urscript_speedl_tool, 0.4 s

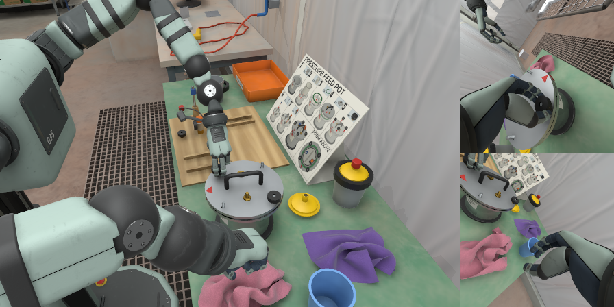R 4 460 267, 0 100 0, 84 0 55, 22, tips 13 22 105, 20 56 105, 5 56 105, -8 34 56. L -51 553 614, 2 100 0, -24 0 97, 24, tips 14 -20 104, 21 -57 106, 4 -56 105, -8 -37 47. Camera 719, -2 63 77, 100 3 0

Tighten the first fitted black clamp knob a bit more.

speedl(in_tool([0.000, -0.001, 0.000, 0.00, 0.00, 0.00]), a=5) # right
rq_move(185) # right
set_thumb([0.000, 0.000, 0.000]) # right
set_index([0.000, 0.000, 0.000]) # right
set_middle([0.000, 0.000, 0.000]) # right
set_ring([0.000, 0.000, 0.000]) # right
speedl(in_tool([-0.007, -0.005, -0.005, 0.03, -0.02, -0.05]), a=5) # left
rq_move(224) # left
set_thumb([0.000, 0.000, 0.000]) # left
set_index([0.000, 0.000, 0.000]) # left
set_middle([0.000, 0.000, 0.000]) # left
set_ring([0.000, 0.000, 0.000]) # left
